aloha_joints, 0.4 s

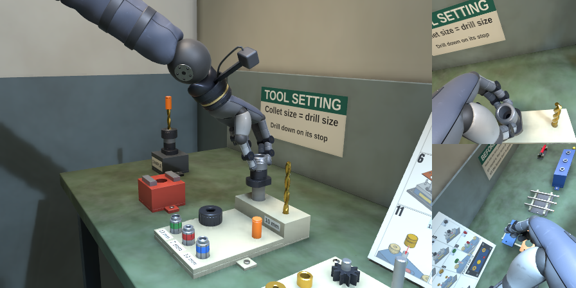R joints 133 58 -99 132 -97 98 -10, 471 -227 1219, 65 38 -66, 18 -92 -35, 96, tips 15 -12 123, 21 106 124, 4 106 125, -13 107 122, -28 104 102. L joints -49 127 21 99 76 -21 80, 606 352 977, 10 -31 -95, -95 -31 1, 23, tips 15 -27 124, 24 -64 125, 5 -65 125, -10 -42 56, -22 -42 51. Torso joints 703. Camera 172 -139 1169, 55 80 -24, 82 -57 1
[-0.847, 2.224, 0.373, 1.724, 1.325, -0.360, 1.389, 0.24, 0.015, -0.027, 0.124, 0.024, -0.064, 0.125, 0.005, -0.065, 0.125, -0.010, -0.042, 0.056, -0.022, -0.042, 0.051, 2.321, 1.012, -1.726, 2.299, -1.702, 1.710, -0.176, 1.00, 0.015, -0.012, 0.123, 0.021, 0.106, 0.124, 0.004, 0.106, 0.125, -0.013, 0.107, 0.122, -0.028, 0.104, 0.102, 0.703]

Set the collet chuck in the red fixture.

[-0.682, 2.176, 0.341, 1.836, 1.202, -0.596, 1.685, 0.08, 0.018, -0.055, 0.114, 0.022, -0.050, 0.120, 0.005, -0.050, 0.119, -0.010, -0.042, 0.056, -0.021, -0.042, 0.051, 2.323, 1.014, -1.724, 2.304, -1.700, 1.712, -0.174, 1.00, 0.015, -0.012, 0.123, 0.021, 0.106, 0.124, 0.004, 0.106, 0.125, -0.013, 0.107, 0.122, -0.028, 0.104, 0.102, 0.703]
